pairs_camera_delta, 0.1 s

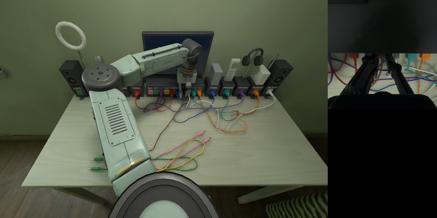R 106 -85 753, -1 61 79, 100 0 1, 16. Base. Head 0 50. Camera 573, 0 -65 -76

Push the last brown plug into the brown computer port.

position x=-1 y=-1 z=+1 rotation rx=+1.0 ry=+0.4 rz=-0.3 grip=+10 | base forward=+0 left=+0 turn_left=+0.0
